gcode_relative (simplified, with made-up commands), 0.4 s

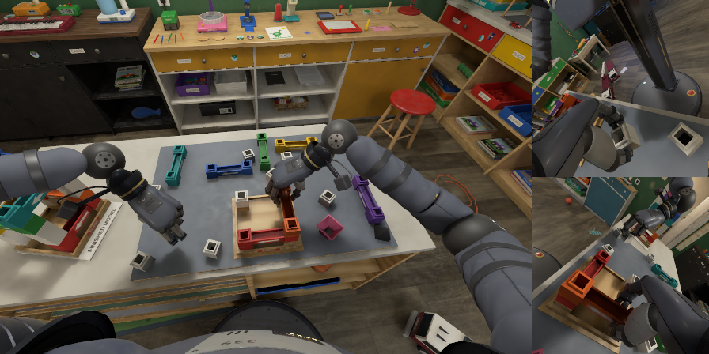R 441 -26 96, -2 0 -100, -19 98 0, 27, tips 14 25 125, 23 67 126, 6 67 125, -10 43 56, -22 42 51. L 323 260 90, 1 0 -100, 48 88 0, 30, tips 15 -23 124, 23 -68 125, 6 -68 125, -10 -41 58, -22 -41 53. Base. Head 4 53. Camera 124 6 609, 60 4 -80, 7 -100 0

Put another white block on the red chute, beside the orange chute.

T1 G91 G1 X0.2 Y-0.1 Z16.4 A0.0 B0.0 C0.0 S51.4
T1 M100 (thumb) -0.2 -11.0 0.1
T1 M100 (index) 1.1 12.0 0.1
T1 M100 (middle) 0.0 12.0 0.1
T1 M100 (ring) 0.4 -0.8 5.0
T1 M100 (little) -0.6 -0.6 3.5
T2 G91 G1 X5.5 Y-79.7 Z32.1 A0.3 B0.3 C19.9 S15.6
T2 M100 (ring) 0.1 -0.7 -1.4
T2 M100 (little) -0.3 -0.8 -1.7
